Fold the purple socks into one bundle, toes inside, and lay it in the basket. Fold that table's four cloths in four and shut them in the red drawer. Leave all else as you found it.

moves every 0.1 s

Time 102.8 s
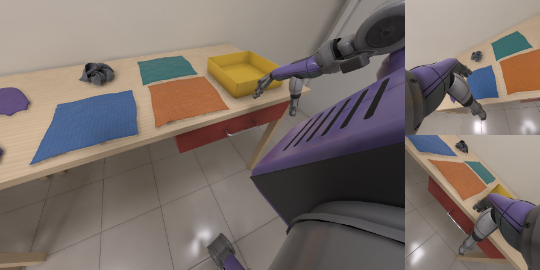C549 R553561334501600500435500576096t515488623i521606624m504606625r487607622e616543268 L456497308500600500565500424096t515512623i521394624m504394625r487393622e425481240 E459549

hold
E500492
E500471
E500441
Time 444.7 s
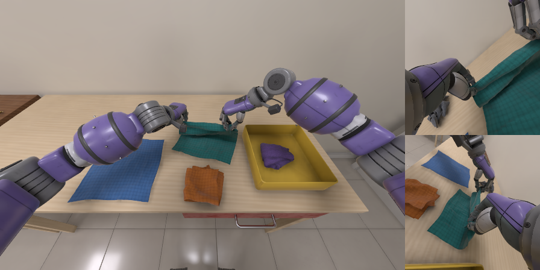C548 R527593345500600500405500532000t516542623i521555625m504556625r488551621e593557281 L479598358507596529474530408000t516458622i521443625m504443624r487447621e408569279 E500548

R502492517 L499494520506502498500
R503495517 L500497521506501498500
R504497517 L501499522506501498500
R503498517 L503501522505501499500
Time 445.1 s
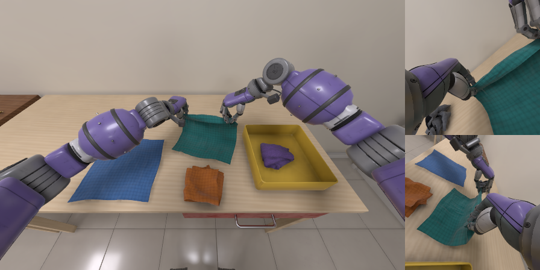C548 R528591352500600500405500532000t516543623i521555625m504557625r488551621e589555285 L480597368511592537473538412000t517457622i521443625m504443624r487447621e410569280 E500548

R503499517 L504502522504501499500
R504502515 L503505518504501499500
R504504512 L502507513
R503507507 L501511507e504502502
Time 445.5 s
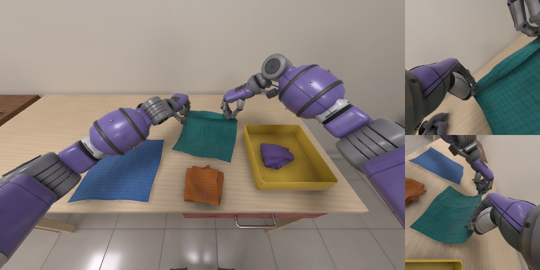C548 R529591358500600500405500532000t516543623i521555625m504557625r488551621e584554288 L482598375513590541472543414000t517457622i521442625m504443624r487447621e414570282 E500548

R502509504 L500512504501500500500e502502500
R501507502 L500508501
L499503500
hold
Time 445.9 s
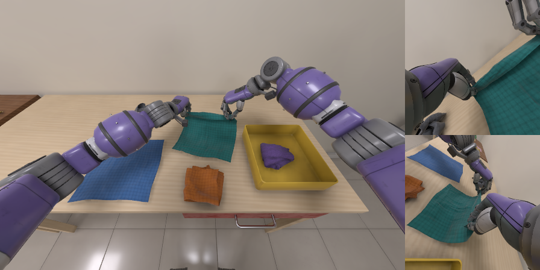C548 R530594360500600500405500532000t516543623i521555625m504557625r488551621e583554289 L482601377513590542472544415000t517457622i521442625m504443624r487447621e415571282 E500548

hold
hold
R499501495 L498500496
R497502490 L497500491500499500500
R495503485500499500500 L495501485
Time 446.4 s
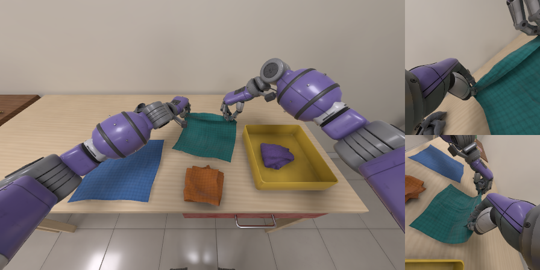C548 R529594357500600500405500532000t516543623i521555625m504557625r488551621e585555287 L481601375513590542473544414000t517457622i521442625m504443624r487447621e414572281 E500548

R494504481 L495502482
R494506480e513504490 L494502481500499499500
R493506480500499500500 L495503481
R493507481 L495504482499499500500
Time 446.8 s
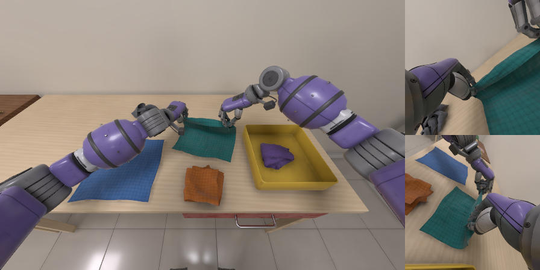C548 R526596350500600500405500531000t516543623i521555625m504557625r488551621e589557284 L479602367513590542474544414000t517457622i521442625m504443624r487447621e409574276 E500548

R494509482 L495504483
R495510483 L495505484
R494512483500499500500 L496507485499500500500
R494513483 L495509485498500501500
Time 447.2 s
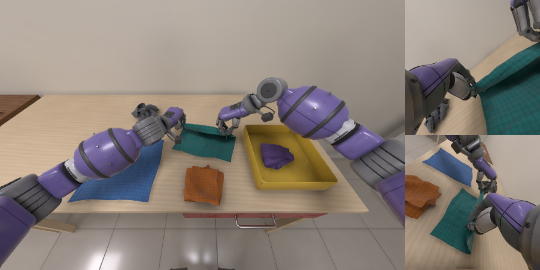C548 R524600343500600500405500530000t516543623i521555625m504557625r488551621e592560280 L477604361513590542474544414000t517457622i521442625m504443624r487447621e405575271 E500548

R494514484 L496510485
R495515485500499501500 L496510486499500500500e492500492
R496516485 L496511486498500500500e492500492
R496515486 L496511487497500501500
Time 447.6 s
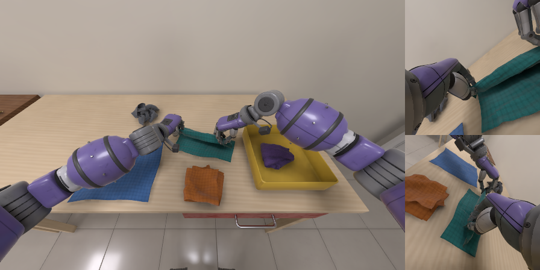C548 R521607335500600501404499529000t516543623i521555625m504556625r488551621e594563276 L475609354512591539474541413000t517457622i521442625m504443624r487447621e402576267 E500548

R496516486 L496512487497500501500
R496517487 L497512488496500501500
R497517487 L497513488496500501500
R498513491 L497511491497500501500
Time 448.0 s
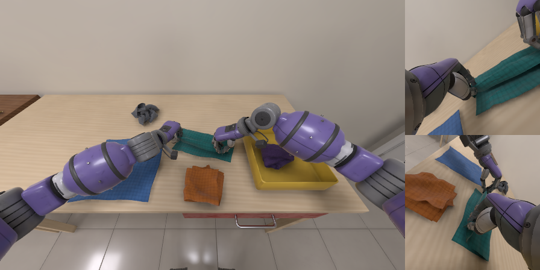C548 R520613330500600501404500529000t516543623i521555625m504556625r488551621e595567273 L474613349511593535474537411000t517457622i521442625m504443624r487447621e401576265 E500548

R498510493 L498508493498500501500
R499506497 L499504497
L499502499
R500500500
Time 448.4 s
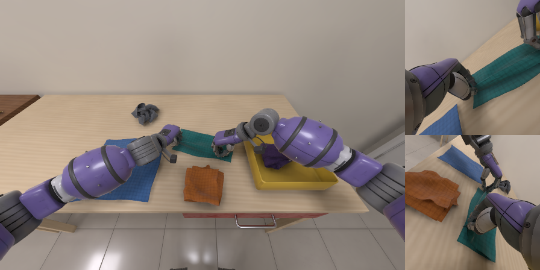C548 R519616328500600501404499529000t516543623i521555625m504556625r488551621e595568272 L473616346510594533473534410000t517457622i521442625m504443624r487447621e400577263 E500548

L500500500
hold
Rt500506498i499495498m501498499r500503500 Lt500495498i500504498m500501499r500497500
Rt499495500i500503499m500504500r500509500 Lt499505501i500498500m500496500r500492500
Rt499488501i500508500m500507500r500508499 Lt498512502i500494501m500493501r500491500
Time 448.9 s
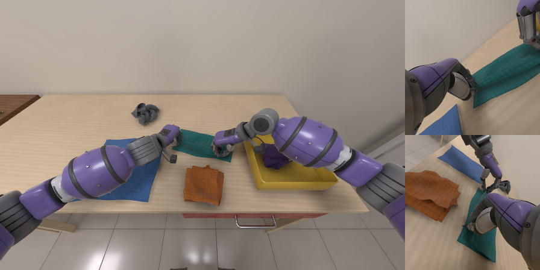C548 R519616328500600501404499529002t516540623i521557624m504558625r488557621e595568272 L473616346510594533473534410003t516459622i521442624m504441624r487441621e400577263 E500548

Rt499487502i500508501m500507501r500509500 Lt498514502i500493501m500493501r500492500
Ri500506501r500506501 Lt499509502i500495501m500496501
Rr500504501
Rt500499500
Rt500499500i500501500m500501500r500502500 Lt500501500i500499500m500499500r500498500
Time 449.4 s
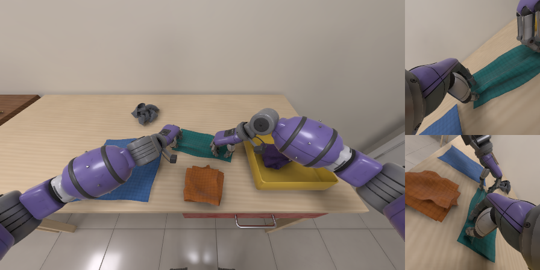C548 R519616328500600501404499529020t515529625i521564625m504564626r488564622e595568272 L473616346510594533473534410021t515471625i521435626m504436626r487435621e400577263 E500548

Rt500494500i500506500m500507500r500507500 Lt500506500i500494500m500494500r500493500
Ri500506500 Lm500494500
hold
hold
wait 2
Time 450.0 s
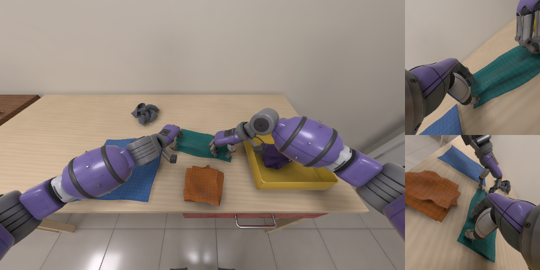C548 R519616328500600501404499529032t515523625i521571625m504571626r488571622e595568272 L473616346510594533473534410032t514477625i521429626m504429626r487429621e400577263 E500548

hold
Rt500498500i500502500m500501500r500501500 Lt501501500i500499500m500499500
Rt500494500i500506500m500505500r500506500 Lt501506500i500494500m500494500r500495500
hold
Lr500496500
hold
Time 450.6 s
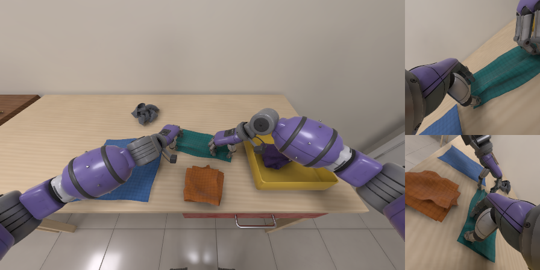C548 R519616328500600501404499529043t515518625i521576625m504576626r488577622e595568272 L473616346510594533473534410044t515482625i521423626m504424626r487424621e400577263 E500548

hold
R500499500 L499499500
R500494498 L496494498
R500487497 L492488496
R500483496e505490502 L489485494
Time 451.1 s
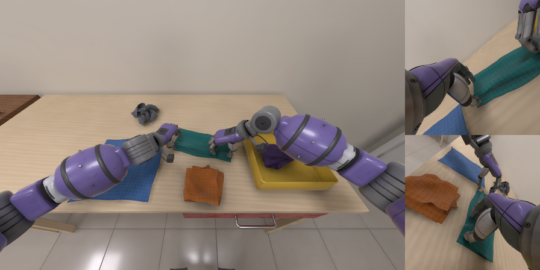C548 R519613327500600501404499529043t515518625i521576625m504576626r488577622e596567272 L470613345509594533473534410044t515483625i521423626m504424626r487423621e398575263 E500548

R500480496 L486483493
R501475495 L482477492
R500468493 L479472490
R500466492 L478470488
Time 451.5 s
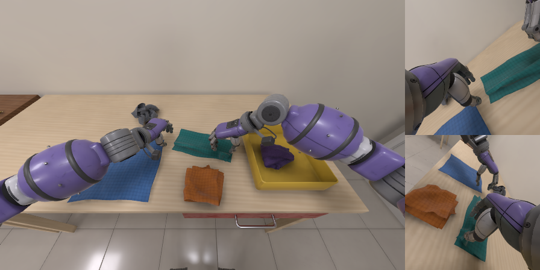C548 R519601324500600501404499529044t515518625i521576625m504576626r488577622e599562272 L462603341510594533473535410044t515483625i521423626m504424626r487423621e391568259 E500548

R500467493 L478472489e478471489
R500480495 L486482493e486480493
L495493498
hold
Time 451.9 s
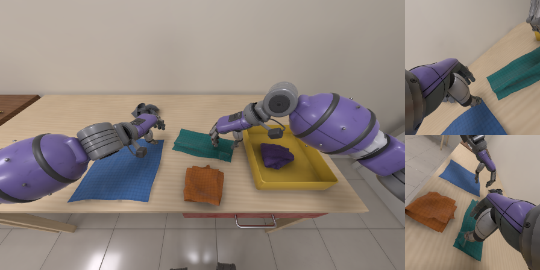C548 R519594323500600501404500529044t515518625i521576625m504576626r488577622e600559273 L457596339510594533473534410044t515483625i521423626m504424626r487423621e385560256 E500548

hold
hold
B499502500
B498506500
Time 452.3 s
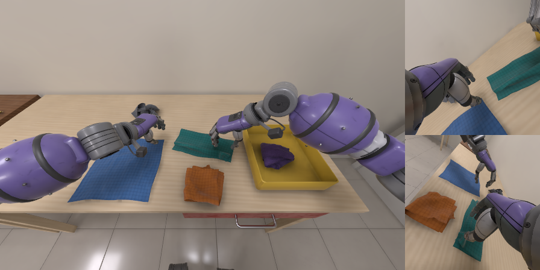C548 R519594323500600501404499529044t515518625i521576625m504576626r488577622e600559273 L457596339509594533473534410044t515483625i521423626m504424626r487423621e385560256 E500548

B496510500
B494514500
B493518500
B491521500
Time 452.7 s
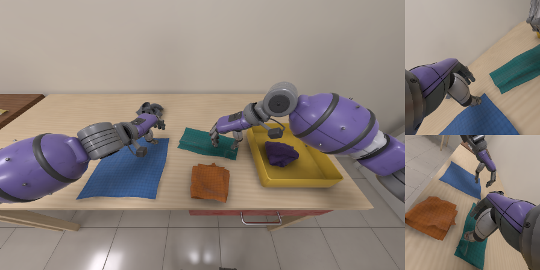C548 R519594323499600501404499529044t515518625i521576625m504576626r488577622e601559274 L457596339509594533473534410044t515483625i521423626m504424626r487423621e386560257 E500548

B490525500
B489527500
B488530501
B486533501
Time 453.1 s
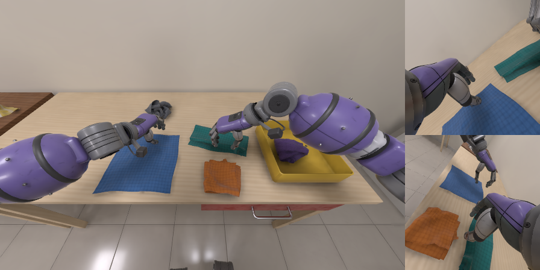C548 R519594323499600501404499529044t515518625i521576625m504576626r488577622e601559274 L457596339509594533473534410044t515483625i521423626m504424626r487423621e386560257 E500548

B485535500
B485536500
B485538500
B485538500
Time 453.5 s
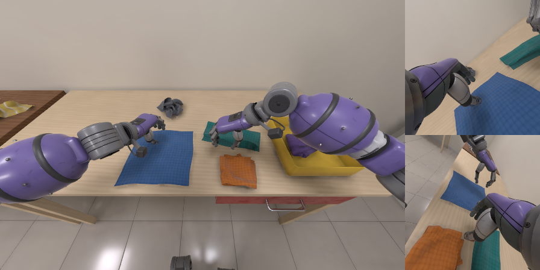C548 R519594323500600501404499529044t515518625i521576625m504576626r488577622e600559273 L458596339510594533473534410044t515483625i521423626m504424626r487423621e385560257 E500548

B484539500
B484538501
B484537501
B485537500
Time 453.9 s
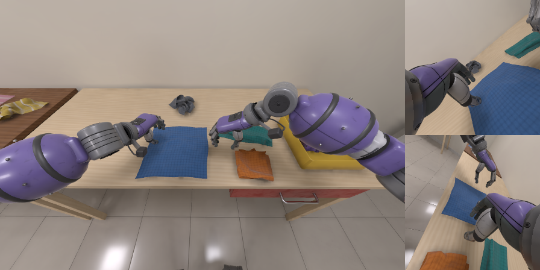C548 R519594323500600501404499529044t515518625i521576625m504576626r488577622e602559274 L458596339510594533473534410044t515483625i521423626m504424626r487423621e387560257 E500548

B486536500
B487533500
B487531500
B488528500
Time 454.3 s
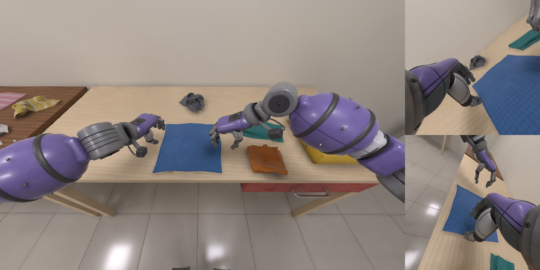C548 R519594323500600501404500529044t515518625i521576625m504576626r488577622e602559274 L458596339510594533473534410044t515483625i521423626m504424626r487423621e386560257 E500548

B489526500
B491523500
B492519500
B493516501
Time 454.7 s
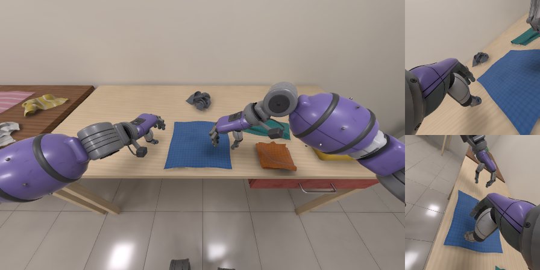C548 R519594323500600501404500529044t515518625i521576625m504576626r488577622e601559273 L458596339510594533473534410044t515483625i521423626m504424626r487423621e386560257 E500548

B495511501
B497507500
hold
hold
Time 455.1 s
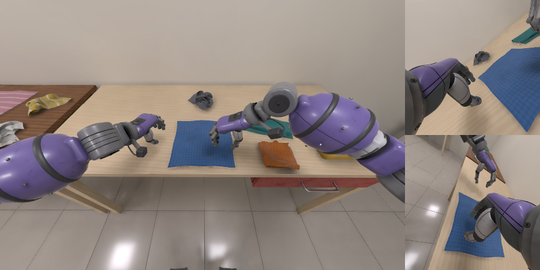C548 R519594323500600501404500529044t515518625i521576625m504576626r488577622e600559273 L458596339510594533473534410044t515483625i521423626m504424626r487423621e385560256 E500548

hold
hold
hold
R501500500501503501500 L501500498501500500500
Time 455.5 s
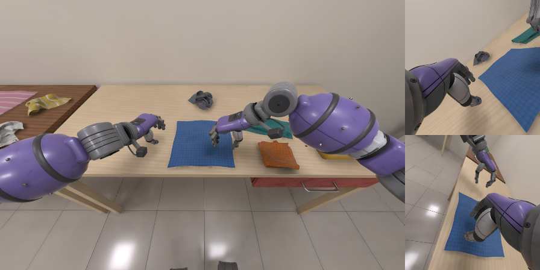C548 R519594323499600501404499529044t515518625i521576625m504576626r488577622e600559273 L458596339510594533473534410044t515483625i521423626m504424626r487423621e385560256 E500548

R502500500502506503500t500498500i500501500m500502500r500501500 L502500496502499500500t500501500i500499500m500499500r500499500
R504500499503509505500 L502500494502498499500r500498500
R505501498504512506500 L503501492503498499500r500499500
R505501497505513506500t501498500i500502500m500501500r500501500 L504501491504498499500t500502500i500499500m500498500r500498500
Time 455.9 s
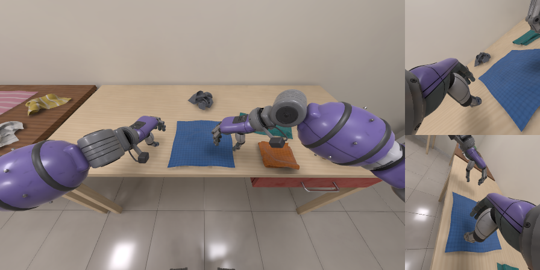C548 R520594323493600506410491543047t514516625i521577625m504578626r488578622e604560268 L459596336510592537476538411046t515483625i521423626m504423626r487422621e385562255 E500548

R504500497505513506500m500502500r500502500 L504501491504497499500i500499500
R504501497505513506500t500498500i500502500 L505501490504497499500t500502500i500498500m500498500r500498500
R504501496504513506500t500498500i500502500m500502500r500502500 L505501490504498500500
R504501495504514506500r500502500 L504501490503498500500t500502500i500498500m500498500r500498500
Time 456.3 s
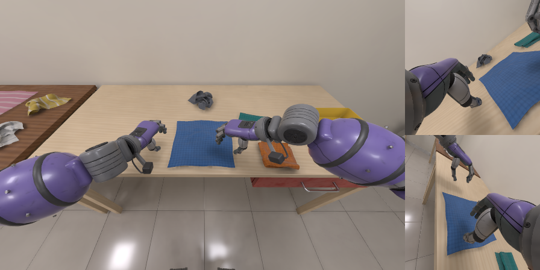C548 R522594321486598515422480559051t515514625i521580625m504580626r488580622e608561260 L461597332509590543480544412050t515485625i521421626m504420626r487420621e385565252 E500548

R504501495505514507500t500498500i500502500m500502500r500502500 L504501489503497499500
R504501495505513506500 L504502489504497499500t500502500i500498500m500498500r500498500
R503502494505513506500t500498500i500502500m500502500r500502500 L505502489504498499500t500502500i500498500
R503502494505513506500 L505502489504498499500t500502500i500498500m500498500r500498500
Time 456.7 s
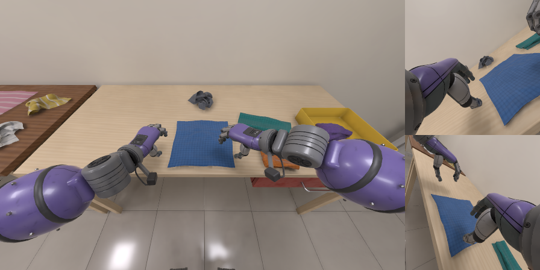C548 R523595319481595526438468571055t515512625i521582625m504582626r487582622e611564252 L462597327509587548484549414054t515488625i521419626m504418626r487418621e386568249 E500548

R503502494504513506500t500498500i500502500m500502500r500502500 L505502488504498499500t500502500i500498500
R502502494505513506500 L505502488504498500500t500502500i500498500m500498500r500498500
R502503493506513505500t500498500i500502500m500502500r500502500 L505502488504497500500t500503500i500498500m500498500r500498500
R502504491507513504500t500498500i500502500m500502500r500502500 L505504486504497499500i500498500m500498500r500497500e505510492
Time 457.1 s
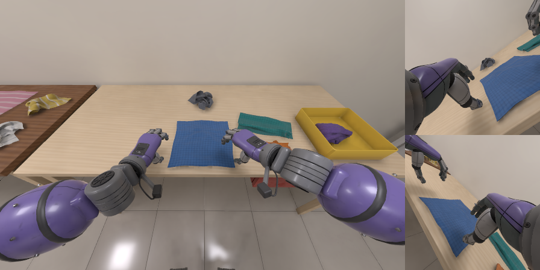C548 R524595317479591536453459578058t515510625i521584625m504584626r487584622e610571243 L464598323508584553487554417058t515490625i521416626m504416626r487416621e387572246 E500548

R502506489508513503500t500497500i500502500m500502500r500503500 L506506483505496499500t500503500i500497500m500497500r500497500e505511491
R501509488508512502500t500497500i500502500m500502500 L506508482506496500500e507514488
R502512487508513502500t500497500i500503500m500503500r500503500 L507510481506497500500t500503500i500497500m500497500r500497500
R503514486509513502500e483524466 L507512481505497500500
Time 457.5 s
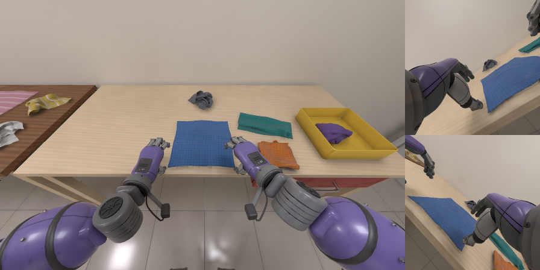C548 R525599313484586549470448580064t515507625i521586625m504586626r487587622e605581231 L467601316506580560492561421064t515493625i521413626m504413626r487413621e390578240 E500548

R502516485509513502500t500497500i500503500m500503500r500503500 L507513482505496500500t500504500i500497500m500497500r500497500
R501517487508513502500 L506514484506496500500
R501519489508513502500t500497500i500503500m500503500r500503500 L506516486506497500500t500503500i500497500m500497500r500497500
R500520492509513502500t500497500 L504518490506497499500
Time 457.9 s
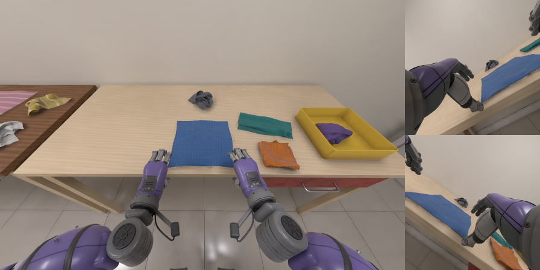C548 R526607307493577563490436577071t515504625i521590626m504590626r487591622e595590215 L469607308503574568496568427072t515497625i521410626m504410626r487409621e395584233 E500548

R500522494508512502500t500497500i500503500m500503500r500503500 L503519494505497499500t500503500i500497500m500497500r501497500
R499526499506509501500 L502524499503498500500
R499529505504506500500t500498500i500502500m500502500r500502500e480509493 L501529504r500498500e508506500
R498529511503504500500e485509503 L500529510e507505505
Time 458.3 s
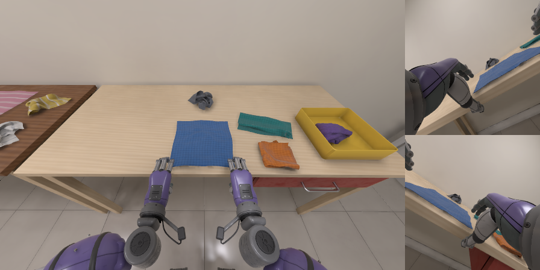C548 R526618308500572570500430572077t515501625i521593626m504593626r487593622e583596206 L470618309501571571499571429077t515499625i521407626m504407626r488406621e398589230 E500548

R498528515502502500500 L500527514e508506507
R499521515 L500521515
R501513513 L500513513
R501506508 L500506508
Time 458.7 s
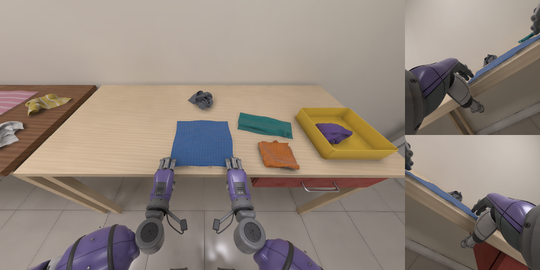C548 R526626313501571571501429571078t515500625i521593626m504593626r487594622e579599209 L470626314501571571498571429077t515499625i521407626m504407626r487406621e401591233 E500548

hold
hold
hold
R500501500 L500501500
R500504500 L500503500
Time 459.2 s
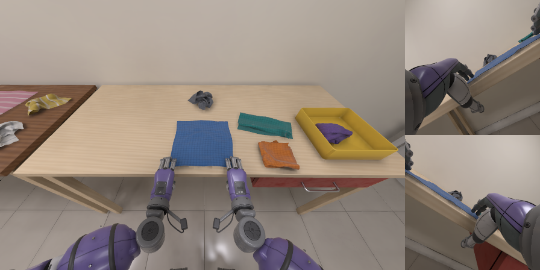C548 R526626314501571571501429571078t515500625i521593626m504593626r487594622e579599210 L470626315501571571498571429077t515499625i521407626m504407626r487406621e402591233 E500548

R500505500 L500505500
R500505500 L500505500
R500504500 L500504500
R500503500
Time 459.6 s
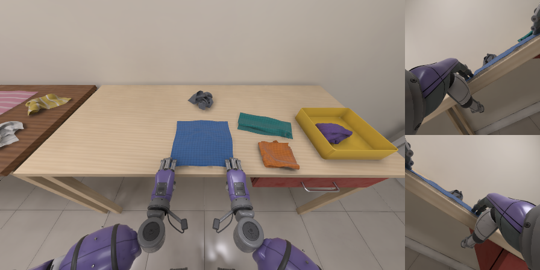C548 R526628314501571571501429571078t515500625i521593625m504593626r487594622e578600210 L470628315501571571498571429078t515499625i521407626m504407625r487406621e402591233 E500548

L500502500
R500502500 L500502500i499500500
R500502499 L500502499
R500502498m501499500 L500501497
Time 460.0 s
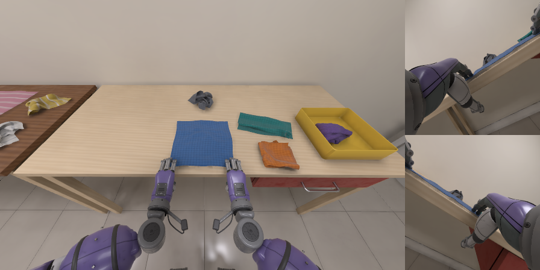C548 R526629313501570571501429570080t515500625i521595625m504595626r487594622e578600210 L470628314501571571499571430079t515499625i521405626m504405625r487406621e402591233 E500548

R500501495i499498500 L500501495i500501500m501501500
R500501492 L500501493
R500501491m500497499 L500501491i500502500
R500502490i500497500 L499501489m500503500
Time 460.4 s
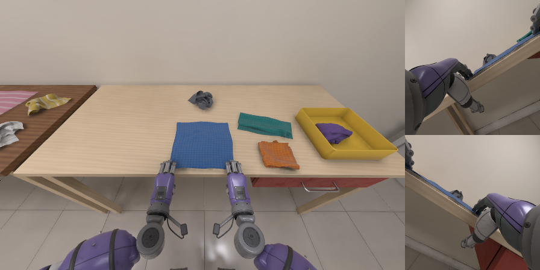C548 R526629310501570571501429570079t515500625i521595625m504594625r487594622e579599208 L470628311501571571498571429079t515499625i521405625m505405625r487406621e402591231 E500548

R500502488m500497500 L499501488i500503500
R500501487 L500501488
R500501487i500496501 L500501488
R500502488m500496500 L500501489i500503500m500504500
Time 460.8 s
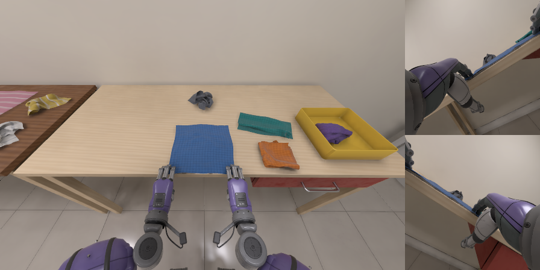C548 R525629305501570571501429570079t515500625i521594625m504594625r487594622e579598204 L470628306501571571498571429079t515499625i521406625m504405625r487406621e401591228 E500548

R500502489 L500501489
R500502490 L500501490
R500502491i500496501 L500501492
R500502493i500495501m499496501 L500501494
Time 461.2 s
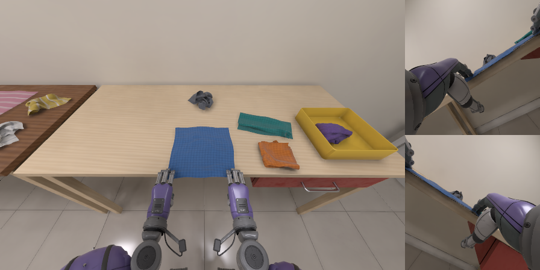C548 R525629302501570571501429570079t515500625i521595625m504594625r487594622e580596201 L470628303501570571498571430078t515499625i521406625m504406625r487406621e400590226 E500548

R500502495 L500501495i500503501
Lm499504500
R501502499i500495500
Rm500495500
Ri500495500
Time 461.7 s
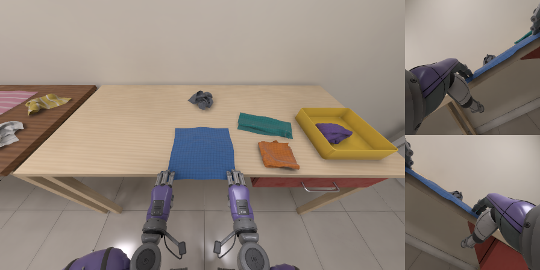C548 R525628301501570571501429570078t515500625i521593625m503594626r487594622e580596200 L470628301501570571498571430077t515499625i521407625m504407625r487406621e400590225 E500548

hold
Li499503500
R500502499499501500500t500502500i500497501r500498500 Li500504500r500502500
R500501499500501500500m501499499r500494500 L500501500501499500500i500502500m501501500r500506500
R500500499501501500500t501508501i500494501m501497500 L500500500502499500500t500494500i500504500m501503500r500506500
R500499500502500500500t500503500i500496500m500496500r500498500 L500498500502500500500t500498499i500504500m500504500r500502500
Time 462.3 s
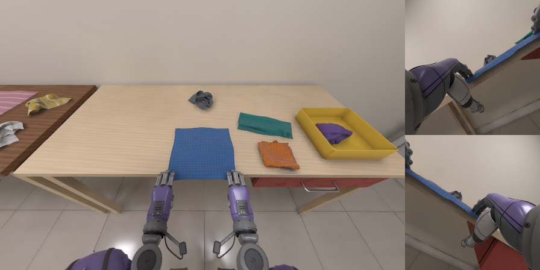C548 R525628300501569572502428569074t515503625i521592626m504592625r487589622e580596200 L470628301501569572499572431075t515498625i521408625m504408625r487411621e401591225 E500548

R500498500502500500500t500502499m500495500r500498500 L500498501503500500500t500498499i500506500m500505500r500502500
R500498500503500500500t500500499i500497499m500495500 L500498501503500500500t500497499m500504500
R500499500503500500500t500503500i500497500m500495500r500496500 L500498500503500500500t500496500m500501500r500506500
R500499500503500500500t500505500i500495500m500496500 L500499500503500499500t500489500i500506500m500503500r500506500
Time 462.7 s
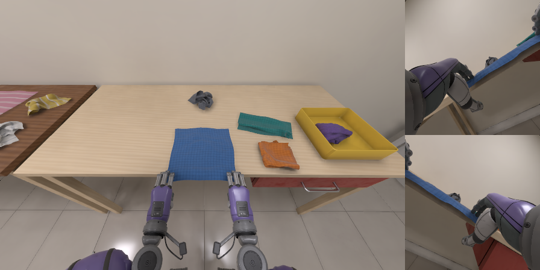C548 R525627301501566575501425566066t515506624i521588625m504586625r487586622e580596200 L470627301501566575499575434065t515494624i521414625m504413625r487414621e401591225 E500548

R500499500503500500500i500497500m500499500r500495500 L500499500503500499500t500495500i500505500m500505500
R500499500503500500500t500511500i500494500m500498500r500496500 L500499500503500500500t500496500
R501499500503500500500t500503500i500496500m500495500r500496500 L501499500503500500500t500498500i500502500m500501500r500503500
R501499501503500500500t500503500i500495500r500497500 L500499501503500500500t500490500i500506500m500501500
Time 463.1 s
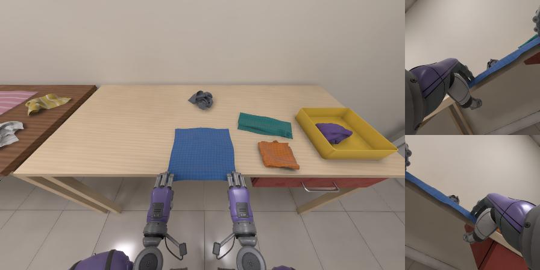C548 R526627301501563578501422563052t515515624i521582625m504583625r487581622e580596201 L470627302501563578499578437054t515487624i521419625m504417625r487419621e402591224 E500548

R500499502503500500500t500502500i500495500m500495500r500496500 L500499502503500500500t500496500i500505500m500505500r500504500
R499499502503500500500t500502500i500499500m500499500 L500499502503500500500t500498500m500505500
R499499502503500500500t500507499i500496499m500498499r500495500 L500498502503500500500t500499500i500503500m500505500r500505500
R500499502503500500500t500501500i500497500m500497500r500497500 L500498502503500500500t500498500m500505500
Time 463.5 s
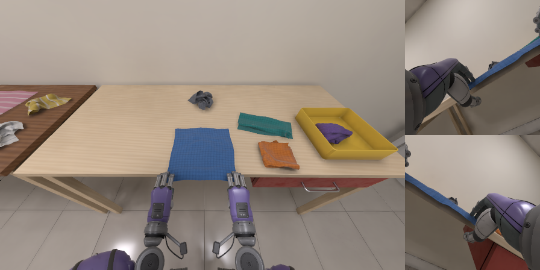C548 R525626301501560580501420560047t515516624i521578625m504579625r487578622e580597202 L470626302501560580499580440045t515482624i521424625m504422625r487423621e402592225 E500548

R500498502503500500500t500504500i500495500m500495500r500495500 L500499502503500500500t500497500i500502500m500501500r500505500
R501499502503500500500t500503500i500496500 L500499502503500500500t501490498i500506499m500502499r500503500
R500499501503500500500t500504500i500495500m500495500r500495500 L500499502503500500500t500496500i500505500m500505500r500504500
R500499501503500500500t500504500i500496500m500496500 L500498502503500500500t500498500m500504500
